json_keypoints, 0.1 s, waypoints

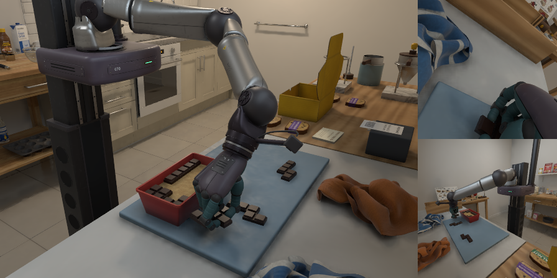R 597 -193 41, 0 0 -100, -17 -99 0, 9, tips 18 30 106, 18 63 107, 6 44 63, -10 41 57, -22 41 51. Base. Camera 869 -644 450, -51 76 -40, 83 56 1
{"arm": {"points": [596.9, -192.6, 160.9, 599.9, -178.7, 40.9, 595.0, -207.1, 40.9], "thumb": [17.9, 29.8, 106.3], "index": [17.8, 63.5, 107.4], "middle": [6.4, 43.8, 63.4], "ring": [-9.6, 40.9, 57.1], "little": [-21.6, 41.4, 51.5]}, "base": [0.0, 0.0, 0.000]}

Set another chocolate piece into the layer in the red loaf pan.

{"arm": {"points": [594.4, -192.2, 188.2, 595.2, -182.3, 68.2, 592.0, -202.0, 68.2], "thumb": [18.2, 34.9, 103.8], "index": [18.8, 57.4, 104.9], "middle": [6.4, 44.8, 62.4], "ring": [-10.6, 41.9, 56.1], "little": [-21.3, 41.6, 51.1]}, "base": [-0.5, 0.2, 0.000]}
